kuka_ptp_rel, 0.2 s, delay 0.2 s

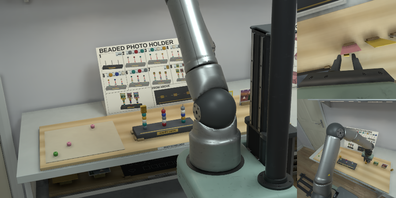R joints 83 37 -31 106 27 44 -33, -107 -480 64, 0 0 -100, -99 11 0, 33. Torso joints 492. Base. Camera 416 990 682, -18 -92 -36, -97 22 -6

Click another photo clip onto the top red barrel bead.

PTP_REL {A1 0.36, A2 0.81, A3 0.43, A4 0.06, A5 0.64, A6 -0.75, A7 -0.03}
